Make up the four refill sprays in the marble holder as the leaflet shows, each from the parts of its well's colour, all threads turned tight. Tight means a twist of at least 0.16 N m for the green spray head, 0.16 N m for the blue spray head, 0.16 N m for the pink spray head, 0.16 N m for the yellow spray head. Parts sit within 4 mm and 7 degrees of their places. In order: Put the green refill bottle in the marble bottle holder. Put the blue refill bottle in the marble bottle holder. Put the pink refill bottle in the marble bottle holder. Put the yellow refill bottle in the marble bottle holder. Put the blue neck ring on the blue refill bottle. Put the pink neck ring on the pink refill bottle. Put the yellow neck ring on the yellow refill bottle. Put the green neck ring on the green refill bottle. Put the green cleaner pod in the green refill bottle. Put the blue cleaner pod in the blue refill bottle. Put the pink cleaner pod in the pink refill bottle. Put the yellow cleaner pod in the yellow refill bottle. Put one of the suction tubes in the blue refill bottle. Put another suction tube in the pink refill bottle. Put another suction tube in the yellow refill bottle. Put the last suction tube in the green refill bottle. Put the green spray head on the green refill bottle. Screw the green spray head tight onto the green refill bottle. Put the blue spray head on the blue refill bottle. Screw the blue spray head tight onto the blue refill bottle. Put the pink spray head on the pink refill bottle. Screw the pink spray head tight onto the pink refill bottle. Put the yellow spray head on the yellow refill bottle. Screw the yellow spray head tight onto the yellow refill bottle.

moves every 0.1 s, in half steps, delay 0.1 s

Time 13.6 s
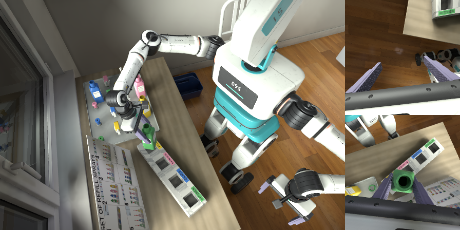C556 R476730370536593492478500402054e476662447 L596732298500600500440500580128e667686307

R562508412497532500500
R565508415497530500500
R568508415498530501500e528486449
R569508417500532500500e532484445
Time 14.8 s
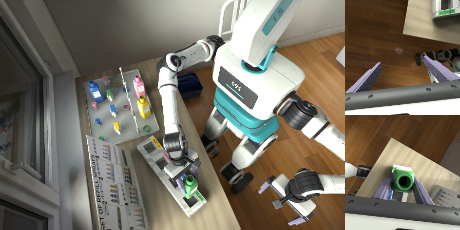C556 R519742318523593471422500437054e498661411 L596732298500600500440500580128e667685307

R508570488
R500552497
R498530501
hold
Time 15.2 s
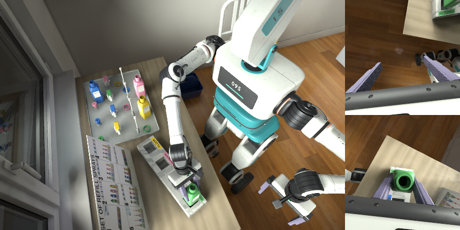C556 R521757315522593470420499440054e500669406 L596732298500600500440500580128e667685307

hold
hold
R501504502499498498500
R501510502497496497500
R500510500
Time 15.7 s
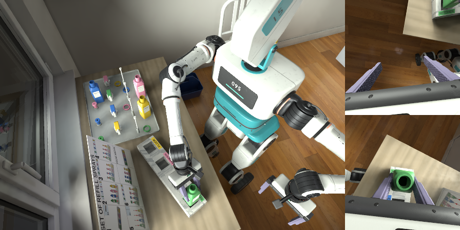C556 R521757315522593470421499439054e500670406 L596732298500600500440500580128e667685307

R499508498499500498500
R500512500
R498516501
hold
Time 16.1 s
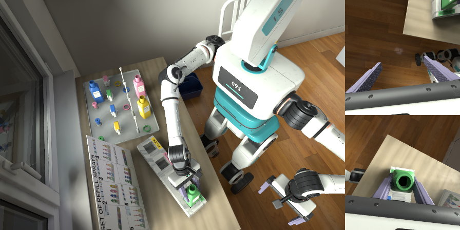C556 R521760315524592469421500438054e499672407 L596732298500600500440500580128e667685307

R500502500
hold
hold
R500520500
R500540500
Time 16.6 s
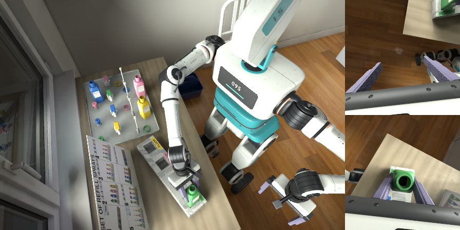C556 R521761315524592469421500439054e499672407 L596732298500600500440500580128e667685307

R500542500
R500528500
R500514500
R500504500
